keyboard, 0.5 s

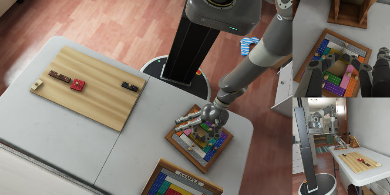R 341 937 262, -23 84 -50, -94 -5 34, 9, tips 0 -18 176, 30 115 165, 0 15 178, -30 116 165. Camera 1015, 9 90 42, 99 -10 0

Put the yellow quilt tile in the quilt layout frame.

> d1 f9 w1 x9
